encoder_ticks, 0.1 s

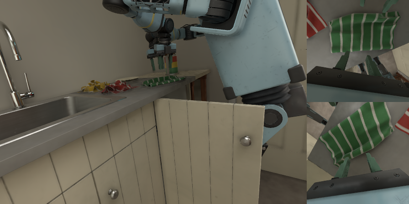R joints 109 23 -91 91 100 -88 -73, 474 -64 997, -15 9 -98, 63 77 -2, 50. L joints 125 23 -105 125 88 -70 63, 366 35 1010, 16 -11 -98, -62 -78 -2, 50. Torso joints 466. Base. Camera -90 838 1064, 56 -79 -26, -83 -55 -12
3286,2312,1016,3080,3185,1049,1214,50,3475,2311,857,3468,3044,1246,2770,50,466,0,0,2048

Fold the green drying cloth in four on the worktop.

3278,2284,1022,3045,3185,1038,1128,53,3476,2286,861,3485,3029,1237,2894,53,466,0,0,2048
